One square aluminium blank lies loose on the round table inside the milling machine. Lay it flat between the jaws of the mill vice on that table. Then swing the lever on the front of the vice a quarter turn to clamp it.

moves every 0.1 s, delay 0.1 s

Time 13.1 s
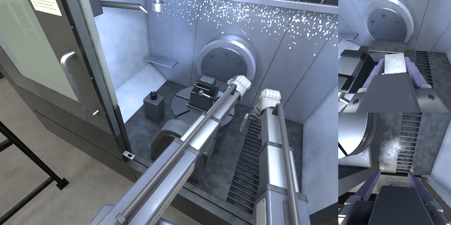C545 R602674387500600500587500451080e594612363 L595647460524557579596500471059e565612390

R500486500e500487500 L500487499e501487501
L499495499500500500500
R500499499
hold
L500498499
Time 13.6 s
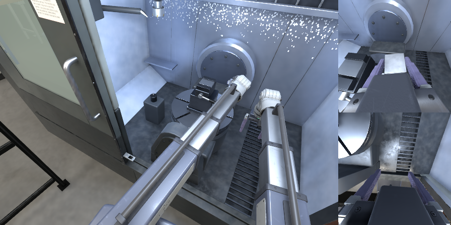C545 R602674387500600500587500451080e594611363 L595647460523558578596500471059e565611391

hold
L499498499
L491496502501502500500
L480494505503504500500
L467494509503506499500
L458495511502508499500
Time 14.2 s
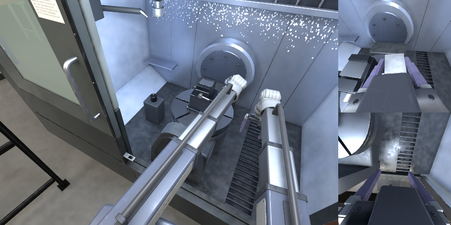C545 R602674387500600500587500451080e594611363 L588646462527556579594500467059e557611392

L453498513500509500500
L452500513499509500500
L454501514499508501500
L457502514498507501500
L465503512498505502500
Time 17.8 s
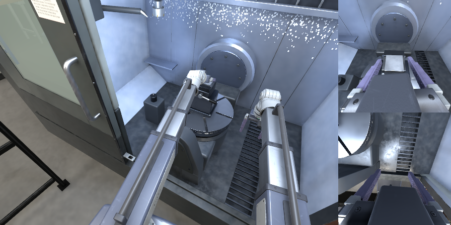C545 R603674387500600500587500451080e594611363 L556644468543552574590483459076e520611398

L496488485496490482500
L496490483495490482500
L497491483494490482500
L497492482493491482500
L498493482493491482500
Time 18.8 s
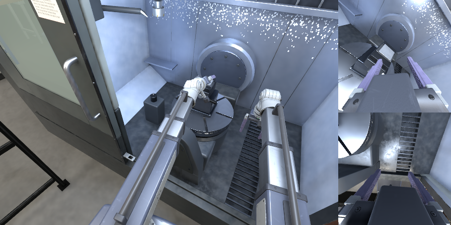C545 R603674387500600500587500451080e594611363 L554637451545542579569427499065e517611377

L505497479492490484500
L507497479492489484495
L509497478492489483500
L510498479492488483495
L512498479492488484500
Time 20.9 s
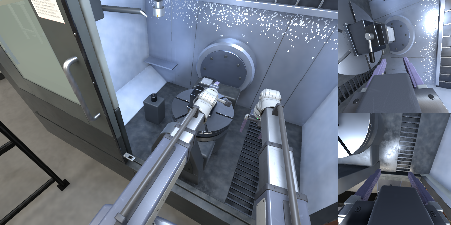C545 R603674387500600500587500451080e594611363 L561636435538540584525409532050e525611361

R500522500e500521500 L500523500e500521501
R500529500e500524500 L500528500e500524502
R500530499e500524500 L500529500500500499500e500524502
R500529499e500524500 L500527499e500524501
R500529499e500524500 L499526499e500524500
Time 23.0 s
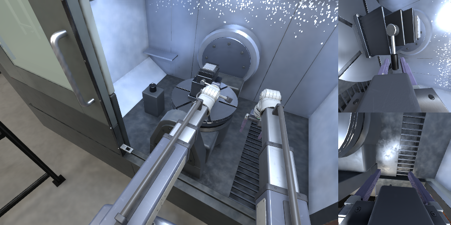C545 R603674387500600500587500451080e594611363 L564641442536547581529412538032e529611370

L500499499500500500485
L500499499
hold
hold
hold
L499499499500500500496
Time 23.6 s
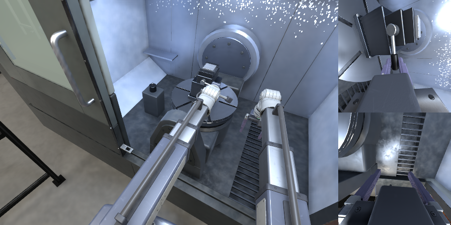C545 R603674387500600500587500451080e594611363 L564641442536547581529412538020e529611370

L499500499500501501500
L499505499500502507500
R499499500 L498511499500504515500
L497515500499506520500
L496517500498507521500
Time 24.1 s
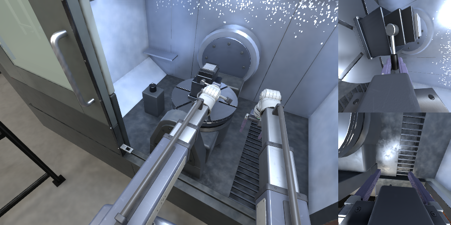C545 R602674387500600500587500451080e594611364 L564643442533551579541416537020e531611371

L495517501497508520500
L494518502497508521500
L492518502496508520500
L491517503495508520500
L489517504494509519500
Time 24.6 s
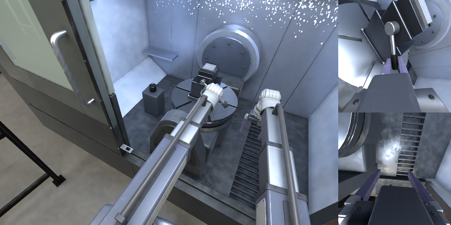C545 R602674387500600500587500451080e594611364 L561651443523564573571437532020e534611377

L487517505494510518500
L485516506494511518500
L483515507494511518500
L481513508494511518500
L480510508495512517500
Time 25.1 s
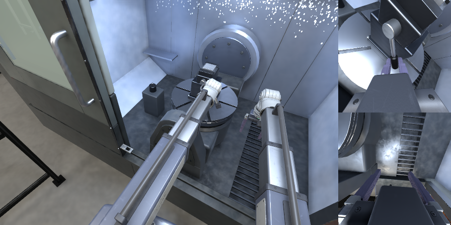C545 R602674387500600500587500451080e594611364 L556659446514576563591464523020e535611386

L479508508497514517507
L479506508498515516505
L480503508499515516500
L480501508500515515500
L480500507501514514500
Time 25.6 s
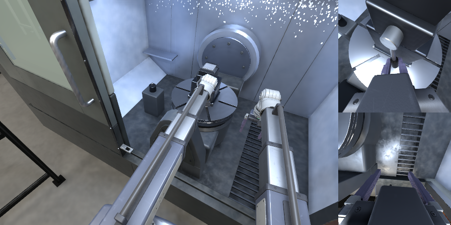C545 R602674387500600500587500451080e594611363 L548663450507582557600491500020e532611392

L481499507501513513500
L486498504501508508500
L490498502
R499499499
hold
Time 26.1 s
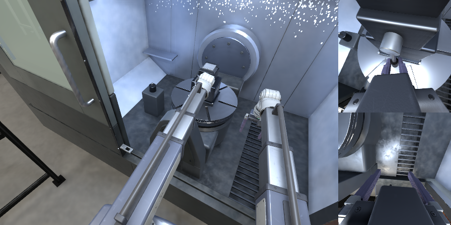C545 R602674387500600500587500451080e593611364 L544663452505582556599505484020e530611394

hold
L495497499501500501530
L498497498
L499497497502499500500
L501496495502499500531
R500499499 L502494492504500500500
L502492487505500500521
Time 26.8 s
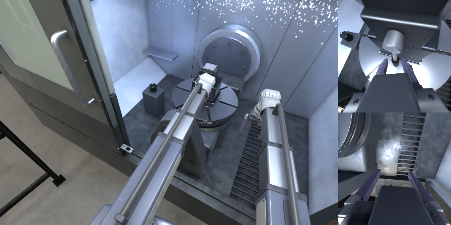C545 R603674387500600500587500451080e594611363 L545662451504581558599506485048e532611391

L502488477508499499500
L505484469510499498511
R500499499 L508481460512498497500
L511479455513498496505
L514477453513497496500
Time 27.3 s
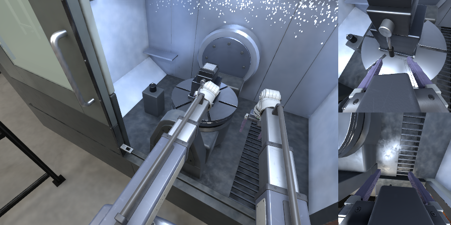C545 R602674387500600500587500451080e594611363 L547656437505571570599505488076e532611368

L515477454513497496503
L514480460511498496500
L511484468508499497500
R500499500 L506490482505499498500
hold
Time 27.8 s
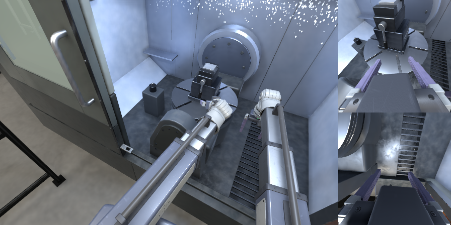C545 R602674387500600500587500451080e594611364 L554646418506556582600501492080e534611346

hold
hold
hold
hold
hold
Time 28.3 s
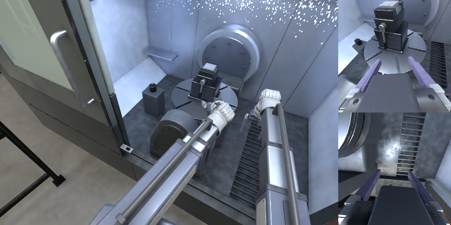C545 R603674387500600500587500451080e594611364 L554646417506556583600500493080e534611346

hold
hold
hold
hold
hold
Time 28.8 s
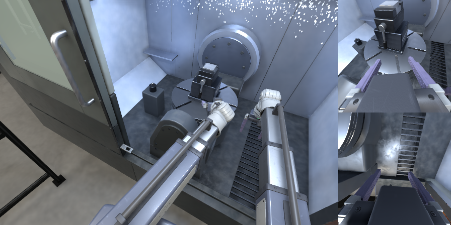C545 R603674387500600500587500451080e594611364 L554646417506556583600500493080e534611346

done
